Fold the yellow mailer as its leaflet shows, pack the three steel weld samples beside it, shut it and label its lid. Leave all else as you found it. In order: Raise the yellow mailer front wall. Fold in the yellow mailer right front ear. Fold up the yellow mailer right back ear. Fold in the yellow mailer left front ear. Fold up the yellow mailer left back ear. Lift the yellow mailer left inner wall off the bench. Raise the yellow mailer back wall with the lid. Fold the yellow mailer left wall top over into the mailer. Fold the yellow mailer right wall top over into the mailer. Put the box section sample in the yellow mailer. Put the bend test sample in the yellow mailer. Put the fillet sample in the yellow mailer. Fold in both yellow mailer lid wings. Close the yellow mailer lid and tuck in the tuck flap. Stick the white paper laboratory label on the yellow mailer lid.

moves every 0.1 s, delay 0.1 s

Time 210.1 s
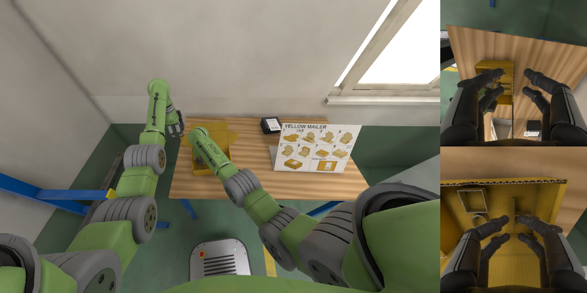C553 R474682364498599516401500489016t518484646i518516646m482516646r482484646e518613289 L444647381511599501490500599034t519525647i518475647m482475647r482525647e443596304 E493553

R521471502499479499500
R531474503499476499500
R542477504498476499500
R549479505499476499500
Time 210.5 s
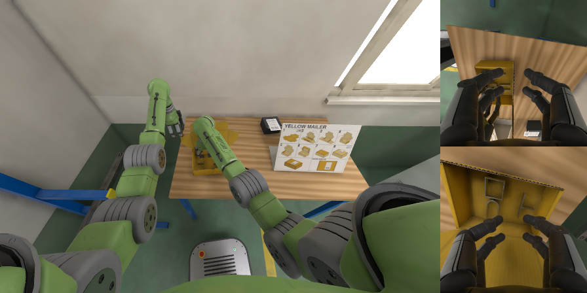C553 R484670365495599515409501459033t518475646i518524646m482525646r482475647e525612287 L444647381511599501490500599034t519525647i518475647m482475647r482525647e443596304 E493553

R554482506499475499500e523503503 Le500498502
R556483507499475499500
R555484508499476499500
R553485508499476499500
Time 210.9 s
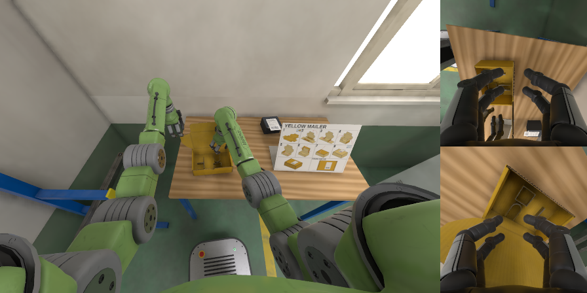C553 R506662368491599511429501430034t518475646i518525646m482525646r482475647e534612288 L444647381511599501490500599034t519525647i518475647m482475647r482525647e443596304 E493553

R548486507499476498500
R541485507499476498500
R530485506499475499500
R520484507500475499500
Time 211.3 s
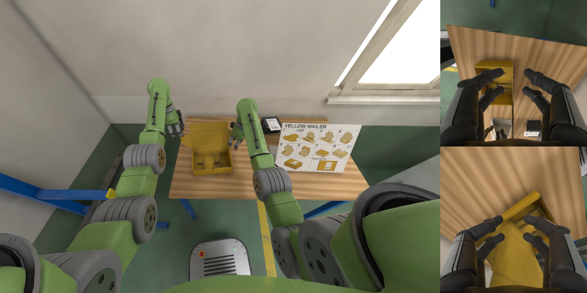C553 R523657371489599507454501411034t518475646i518525646m482525646r482475647e540610291 L444647381511599501490500599034t519525647i518475647m482475647r482525647e443596304 E493553

R508484514500475499500
R500483524499475499500
R493483535499476499500
R489485542500477499500
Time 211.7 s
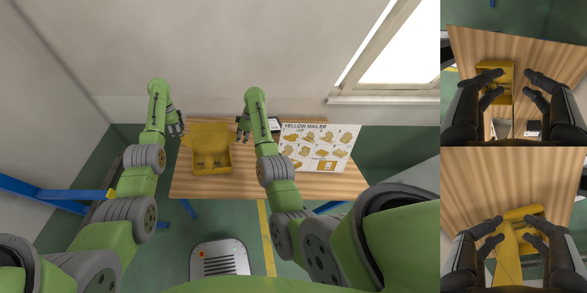C553 R528651378489599501489500401034t518475646i518525646m482525646r482475647e541603301 L444647382511599501490500599034t519525647i518475647m482475647r482525647e443596305 E493553

R491489531501484499500
R496494512
hold
hold
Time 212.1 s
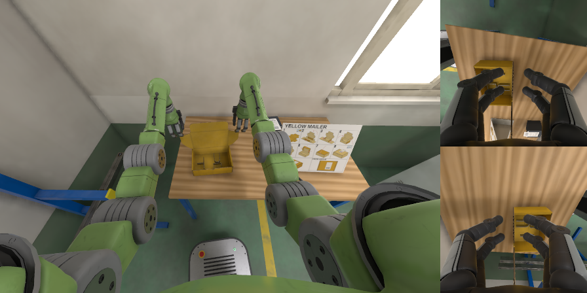C553 R525647389490599498512499401034t518475646i518525646m482525646r482475647e539593313 L444647381511599501490500599034t519525647i518475647m482475647r482525647e443596303 E493553

hold
R500499499500500500500
hold
hold
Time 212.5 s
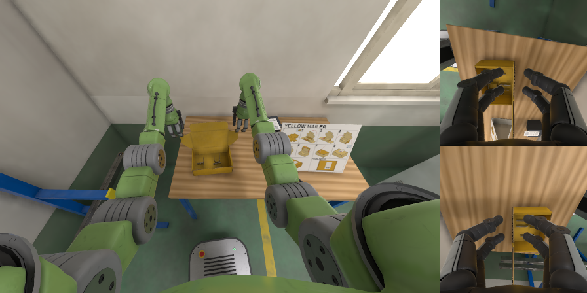C553 R525646390490599499512500401034t518475646i518525646m482525646r482475647e539593314 L444647382511599501490500599034t519525647i518475647m482475647r482525647e443596304 E493553

hold
hold
hold
R500499497
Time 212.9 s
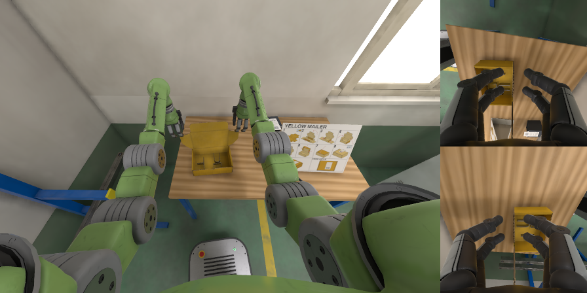C553 R525647390490599498512500401034t518475646i518525646m482525646r482475647e539594313 L444647381511599501490500599034t519525647i518475647m482475647r482525647e443596304 E493553

hold
L501498497
hold
hold
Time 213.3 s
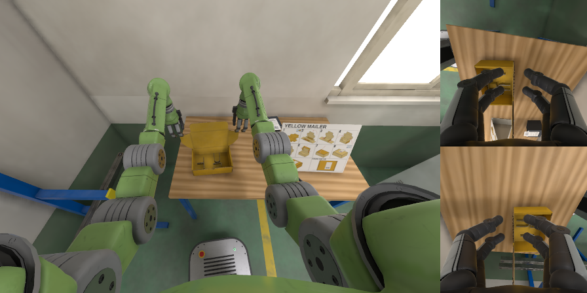C553 R525647390490599498512500401034t518475646i518525646m482525646r482475647e539594314 L444647381511599501490500599034t519525647i518475647m482475647r482525647e443596304 E493553

R497511497499500500500i500499500m500499500r500501500 L505512499499499500500t500499500i500502500m500501500r500498500
R494524496t500504500i500496500m500495500r500505500 L509524500498499500500t500496499i500505499m500505499r500495499
R491529496499499500500 L512529500t500487496i500518494m500518494r500482494
R490525497t500504500i500496500m500495500r500505500 L511525500t500496500i500504500m500504500r500496500
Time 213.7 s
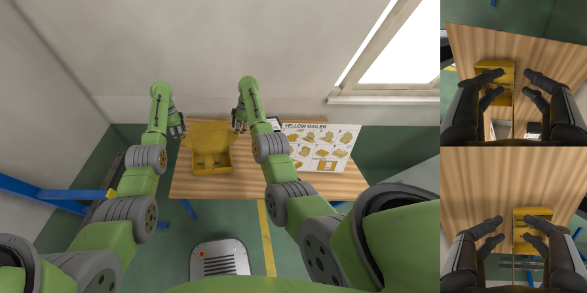C553 R523653389490599497512498401030t518477646i518523646m482523646r482477647e538597314 L446653382511599499489502599028t519522646i518478646m482478646r482522646e445598305 E493553

R493516498500500500500t500504500i500496500m500495500r500505500 L507517498t500498501i500502501m500502501r500498501
R497507498t500506500i500496500m500495500r500505500 L503507497t500500502i500499503m500499503r500501503
R500501497t500504500i500496500m500495500r500505500 Lt500497501i500503501m500502501r500497501
Rt500504500i500496500m500495500r500505500 L500500497t500496500i500504500m500504500r500496500
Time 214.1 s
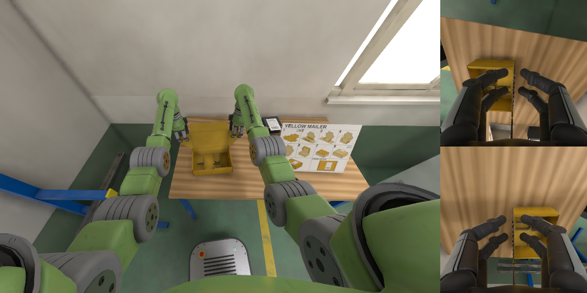C553 R521660389490599496513498401020t518483646i518518646m482517646r482483647e537599313 L449660381511599499489502599017t519517646i518484647m482484647r482516647e446600304 E493553

Rt500504500i500496500m500496500r500504500 Lt500497499i500505498m500505498r500495498
Ri500496500 Lt500491497i500513495m500513495r500487495
Rt500502499i500496498m500495498r500505498 Lt500498500i500501500m500501500r500499500
Rt500507497i500488495m500488495r500513495 Lt500498500i500502500m500502500r500498500
